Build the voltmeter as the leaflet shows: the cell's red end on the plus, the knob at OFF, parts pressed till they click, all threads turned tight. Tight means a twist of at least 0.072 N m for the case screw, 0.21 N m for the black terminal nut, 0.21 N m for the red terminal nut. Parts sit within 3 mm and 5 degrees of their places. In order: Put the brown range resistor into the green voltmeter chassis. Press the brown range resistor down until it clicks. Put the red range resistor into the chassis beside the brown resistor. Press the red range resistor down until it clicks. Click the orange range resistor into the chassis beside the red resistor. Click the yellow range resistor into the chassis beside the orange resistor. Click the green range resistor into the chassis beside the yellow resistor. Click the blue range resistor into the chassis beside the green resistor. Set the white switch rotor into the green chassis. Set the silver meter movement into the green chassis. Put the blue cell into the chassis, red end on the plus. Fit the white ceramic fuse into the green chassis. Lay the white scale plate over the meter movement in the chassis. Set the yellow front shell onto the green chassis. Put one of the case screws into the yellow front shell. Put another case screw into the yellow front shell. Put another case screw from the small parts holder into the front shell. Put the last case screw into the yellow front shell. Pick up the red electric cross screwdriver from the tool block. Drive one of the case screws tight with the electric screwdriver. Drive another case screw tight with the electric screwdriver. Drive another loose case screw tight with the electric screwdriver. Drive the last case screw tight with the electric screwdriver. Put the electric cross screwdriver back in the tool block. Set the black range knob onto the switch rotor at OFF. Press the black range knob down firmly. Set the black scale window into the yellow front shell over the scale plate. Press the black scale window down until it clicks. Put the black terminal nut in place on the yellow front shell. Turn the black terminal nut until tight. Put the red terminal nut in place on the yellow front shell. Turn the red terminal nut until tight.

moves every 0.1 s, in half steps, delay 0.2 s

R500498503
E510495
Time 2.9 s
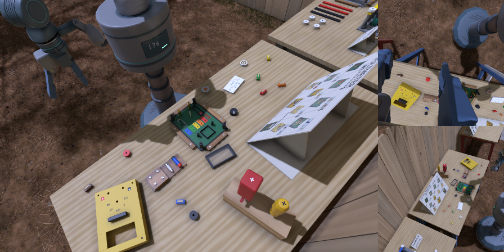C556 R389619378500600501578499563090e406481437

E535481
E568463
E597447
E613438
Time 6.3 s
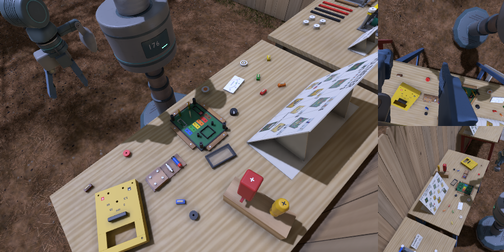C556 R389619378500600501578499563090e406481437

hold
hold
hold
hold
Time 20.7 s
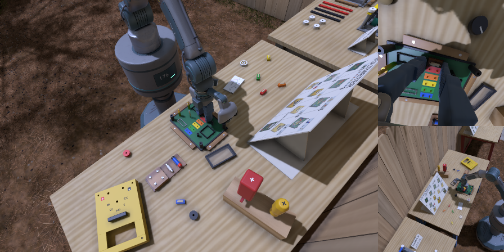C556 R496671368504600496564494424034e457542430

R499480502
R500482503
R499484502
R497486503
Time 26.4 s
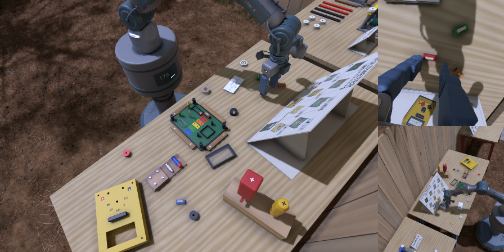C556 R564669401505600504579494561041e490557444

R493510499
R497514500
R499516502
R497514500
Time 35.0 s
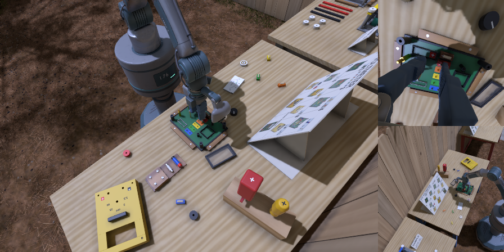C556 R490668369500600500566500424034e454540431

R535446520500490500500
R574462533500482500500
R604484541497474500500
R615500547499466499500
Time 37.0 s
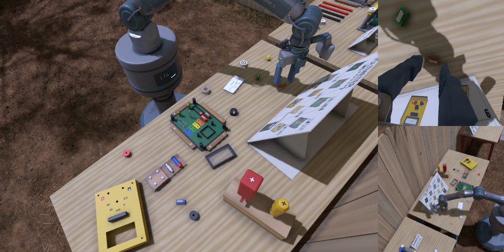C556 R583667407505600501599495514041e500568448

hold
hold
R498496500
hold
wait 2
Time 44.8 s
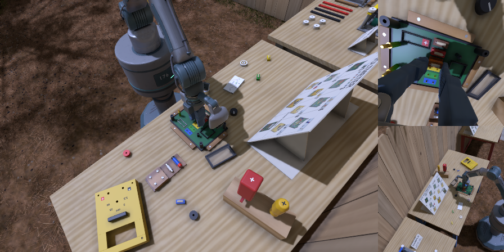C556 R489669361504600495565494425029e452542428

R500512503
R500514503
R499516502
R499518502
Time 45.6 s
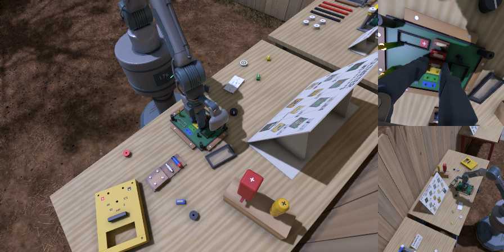C556 R489672361504600496565494425029e453544426

R499502502
hold
R499500502498502499510
R499500502500502500506
hold
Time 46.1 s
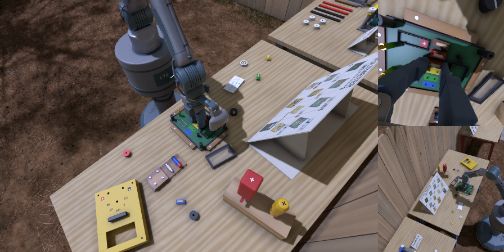C556 R489672361504600496565494424029e453543427

hold
hold
hold
hold
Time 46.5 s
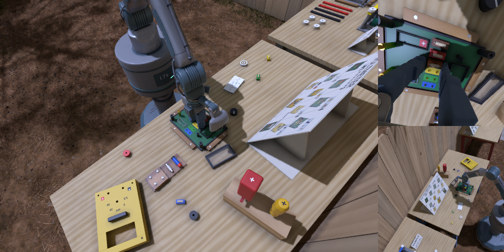C556 R489672361504600496565494424035e453543427

hold
R502496501
R502494501
R502486501
R500476500
R499460502
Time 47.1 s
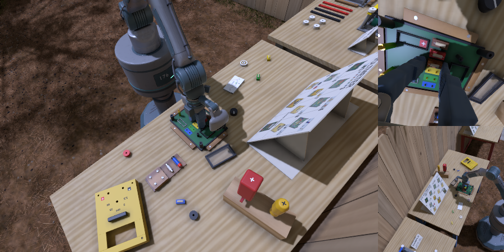C556 R489670361504600496565494424035e453543427

R502450507500498500500
R522448527498486499500
R545456549500474500500
R565476571499462501500
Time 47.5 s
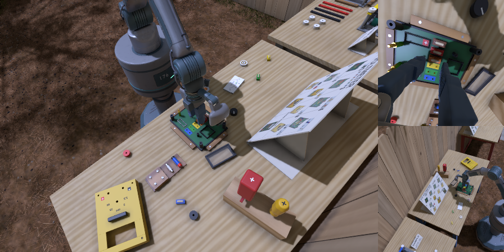C556 R492660365505600495570493429035e451538432

R576496585500452500500
R579504591500444500500
R580504589500440500500
R579504590502438499500
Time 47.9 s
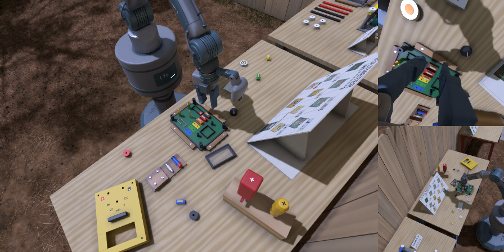C556 R509660382505600496592494460035e457535441

R578506591502436499506
R579504590502434500500
R580504590502432500500
R580504589502430498500
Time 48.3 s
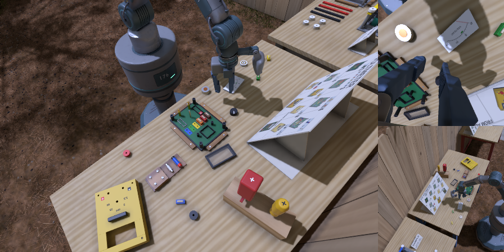C556 R524661399506600499600494502035e465535449

R579506591500430498500
R578506590501432498500
R578504590503434499500
R578504587503434499500
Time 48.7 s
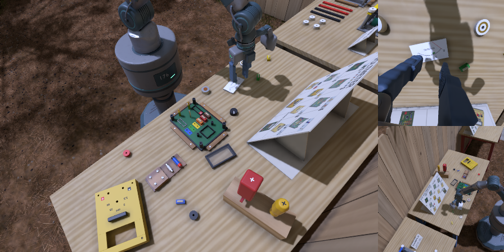C556 R541662419505600502585495552041e475537456

R578504588501436498500
R578504589501438499500
R576504588502442499500
R573506585502448499500
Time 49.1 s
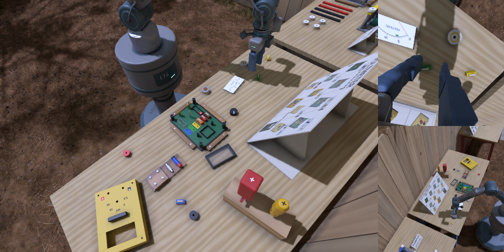C556 R559664438503600505550494586041e485543463

R568506579502454499500
R552510561499468498500
R534512539500480498500
R514508518502490498500
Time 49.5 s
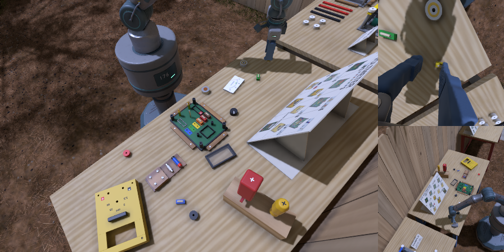C556 R575666456501600505517495598041e495550470

R503500504
hold
hold
hold
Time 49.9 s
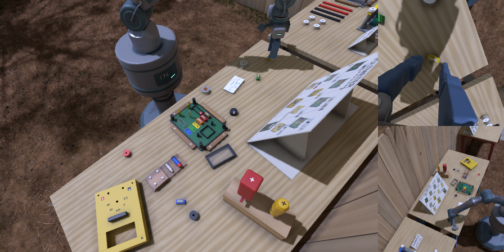C556 R576667457501600506514494599041e496551471

hold
R496498499
hold
R496496499
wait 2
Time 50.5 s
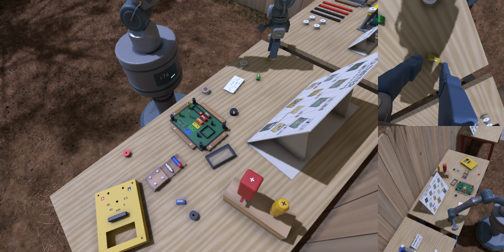C556 R576667457501600506514494599041e496551471

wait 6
R498508498
R495520497
R495520497
R498512500
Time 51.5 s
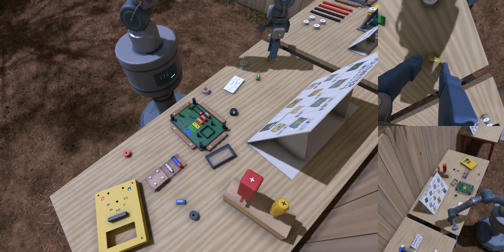C556 R575669457501600506514494599041e497552471

R498512500
R498516500
R498510500
hold
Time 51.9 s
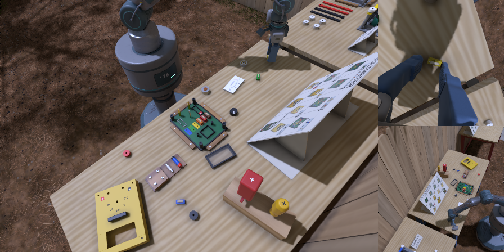C556 R575673456501600506514494599041e498554470

R496498501
R496498501500502500477
hold
R498496500500500500500
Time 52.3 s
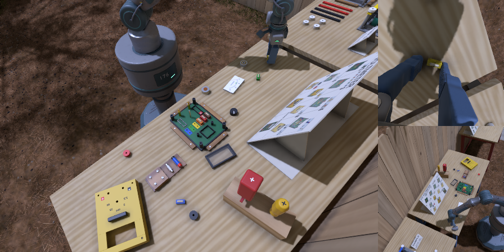C556 R575674456501600506514494599041e498554470

hold
hold
hold
hold
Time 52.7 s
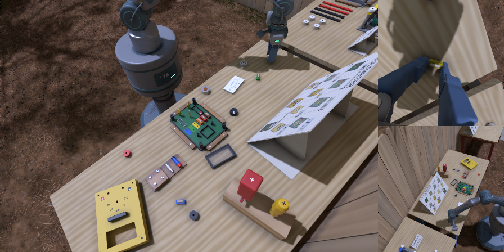C556 R575674456501600506515494599029e498554470

hold
R498474500
R496446499
R486418488500506500500
R471408472500514500500
R448430448500528500500
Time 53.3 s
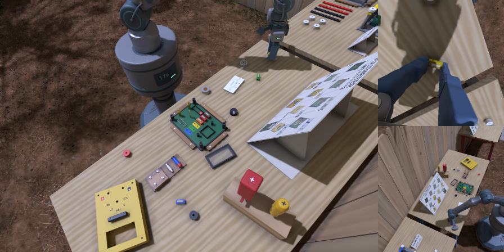C556 R575667456501600506515494599029e494549471

R427462425500542502500
R418486413501550502500
R415494410500556500500
R414498411500560500500
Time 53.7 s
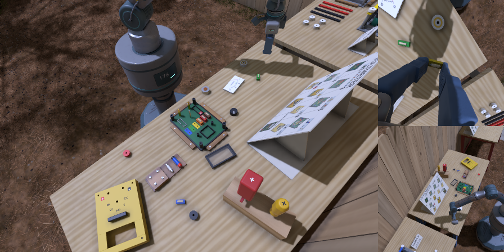C556 R563654443503600506540494592029e482540465

R414498410500562500500
R415498409498564501500
R416498409499566501500
R418496409499566502500
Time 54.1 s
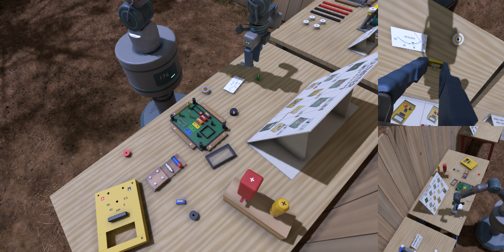C556 R545654423506600505576493564029e472535458

R414498411499568502500
R415498410499568502500
R416498409498568500500
R414498409498566500500
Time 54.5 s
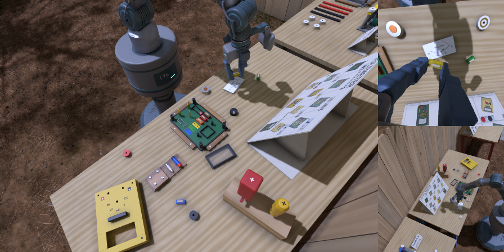C556 R527654403506600502598493518029e463533451

R413498411498564502500
R415498409498562502500
R416498409499560502500
R416498409498556501500
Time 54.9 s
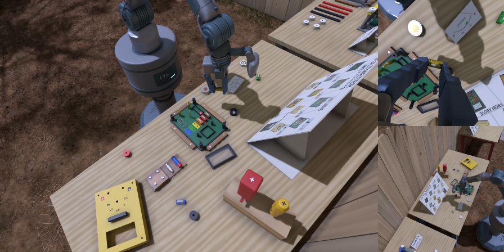C556 R508654384507600499595493469029e455533443

R417504413498552501500
R427526424498544501500
R443550438498532501500
R468560464499518501500
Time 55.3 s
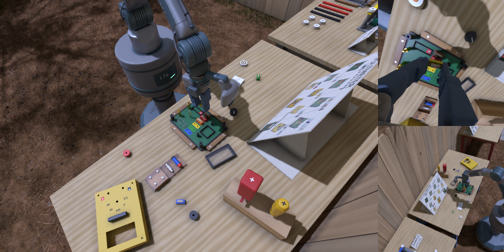C556 R490655364505600497574494433029e449537434

R490554488
R502530501
hold
hold
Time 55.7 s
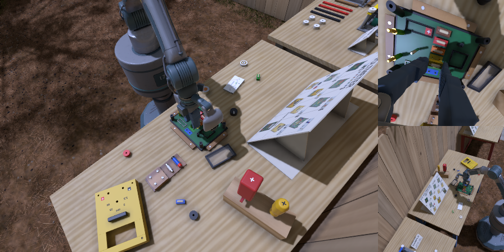C556 R484668357504600496566494425029e450542427

hold
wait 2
R500498503
R502498504
hold
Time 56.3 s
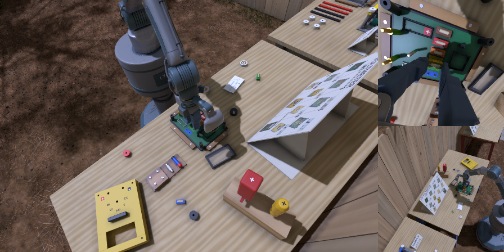C556 R484668358504600496566494425029e450542427

hold
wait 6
R500502503
R500506503500502500500
R500508503
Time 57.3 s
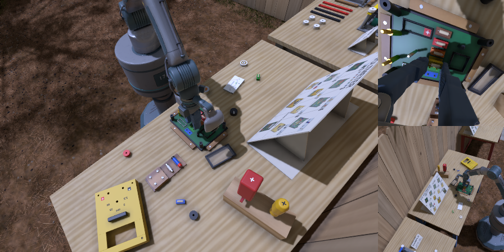C556 R485669358504600496566494425029e450542427

R500510503
R500512503
R500514503
R499516502
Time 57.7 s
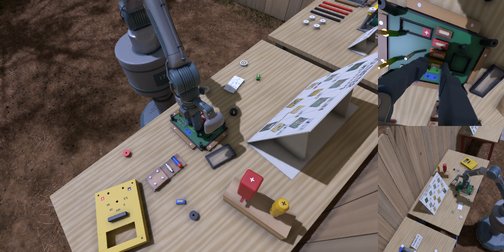C556 R485671358504600496565494424029e451543425

R499520502
hold
hold
R500510503
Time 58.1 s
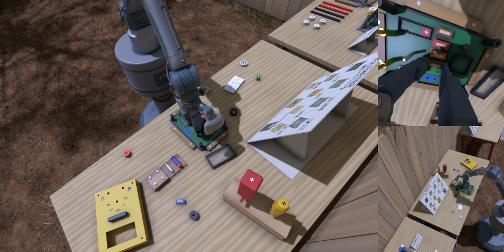C556 R485672358504600496565494424029e451544425

R500502503
R500500503
R500500503500500500510
R500500503500500500506
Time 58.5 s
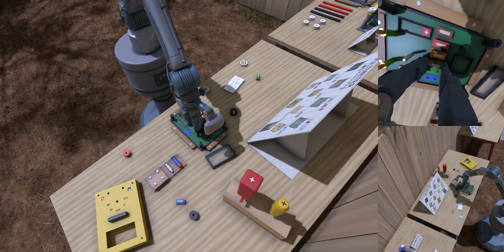C556 R485672358504600496565494424029e451544425

hold
hold
hold
hold
